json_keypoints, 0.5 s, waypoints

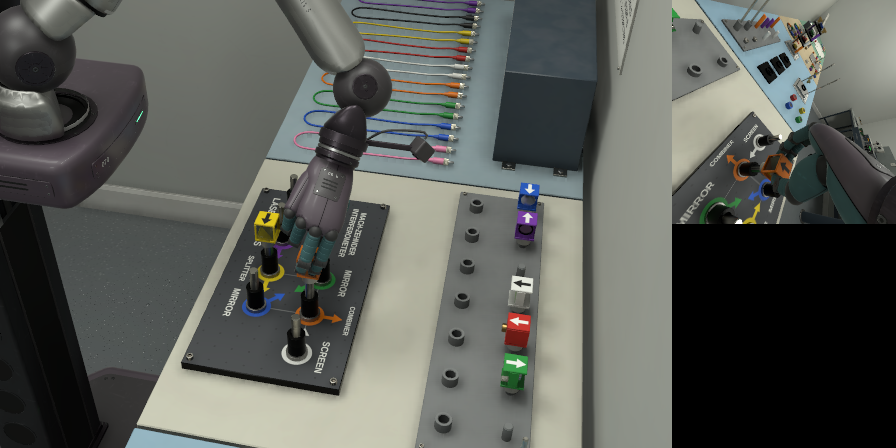R 459 -74 126, -31 0 -95, 4 -100 -1, 21, tips 15 28 124, 23 64 125, 6 64 125, -10 43 56, -22 41 51. Base. Camera 679 -925 915, -16 75 -64, 98 22 0
{"arm": {"points": [495.7, -73.8, 239.9, 457.7, -53.7, 126.0, 459.6, -94.4, 125.5], "thumb": [15.2, 28.1, 123.8], "index": [23.2, 64.1, 125.3], "middle": [6.2, 63.5, 124.9], "ring": [-10.5, 43.3, 55.5], "little": [-21.9, 41.5, 50.7]}, "base": [0.0, 0.0, 0.000]}

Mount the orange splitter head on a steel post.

{"arm": {"points": [495.9, -74.1, 226.8, 458.4, -61.5, 112.8, 459.5, -87.2, 112.5], "thumb": [16.2, 40.2, 120.5], "index": [22.5, 56.9, 123.3], "middle": [5.6, 56.0, 122.1], "ring": [-10.2, 42.8, 55.6], "little": [-21.5, 41.4, 50.7]}, "base": [-0.1, 0.2, 0.000]}
